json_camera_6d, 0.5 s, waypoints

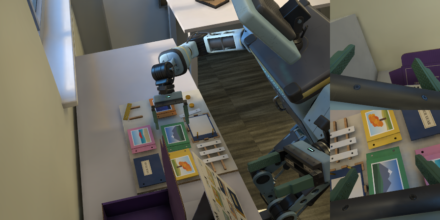R 29 54 1416, 18 98 1, -98 18 -9, 110. L 208 138 737, -94 32 -12, -20 -24 95, 110. Base. Camera 1855, -8 -74 -66
{"right": {"position": [0.029, 0.054, 1.416], "rotation": [0.093, -0.005, -0.996, -0.980, 0.178, -0.092], "gripper": 0.110}, "left": {"position": [0.208, 0.138, 0.737], "rotation": [-0.272, -0.918, -0.289, -0.203, -0.239, 0.950], "gripper": 0.110}, "base": [0.000, 0.000, 0.000]}

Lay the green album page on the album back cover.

{"right": {"position": [0.044, 0.108, 1.445], "rotation": [0.092, -0.004, -0.996, -0.980, 0.179, -0.091], "gripper": 0.110}, "left": {"position": [0.208, 0.138, 0.737], "rotation": [-0.274, -0.917, -0.291, -0.202, -0.241, 0.949], "gripper": 0.110}, "base": [0.000, 0.000, 0.000]}
